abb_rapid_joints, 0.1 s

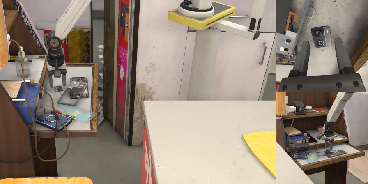R joints 41 81 64 0 35 78, 515 -349 23, 0 0 -100, 88 -48 -1, 40. Camera 1336 716 798, -67 -53 -52, -65 76 5
MoveAbsJ [40.8,81.5,63.9,0.1,35.0,78.0], vmax, fine, tool0;
g_MoveTo 40.0;

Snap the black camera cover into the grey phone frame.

MoveAbsJ [40.7,81.6,63.7,0.1,34.9,78.0], vmax, fine, tool0;
